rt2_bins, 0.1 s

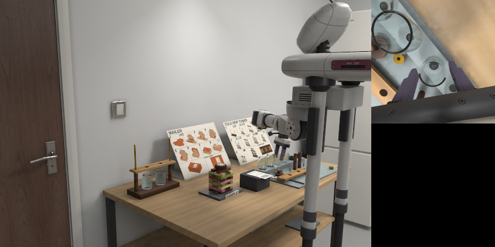R 616 -498 861, 10 18 -98, 86 -51 0, 58. Base. Camera -399 1339 1419, 69 -70 -17, -71 -70 -1

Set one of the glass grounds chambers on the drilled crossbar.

0 128 128 128 128 128 128 202 128 128 128
